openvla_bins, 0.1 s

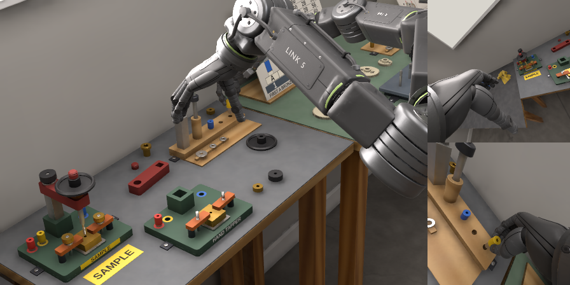R 45 -120 2082, 7 86 50, -92 -14 37, 10, tips 12 27 104, 20 51 106, 5 49 105, -8 34 51, -18 33 46. L -5 -45 1157, 7 86 50, 96 7 -26, 81, tips 13 10 103, 18 -89 104, 3 -90 105, -11 -90 102, -24 -88 86. Base. Camera 1010, -7 -86 -50

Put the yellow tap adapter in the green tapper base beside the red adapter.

130 128 111 128 127 127 0 128 129 128 128 127 128 128 127 128 128 128 127 128 129 127 128 128 128 128 128 128 255 128 128 128 128 128 128 128 128 128 128 128 128 128 128 128 128 128 128
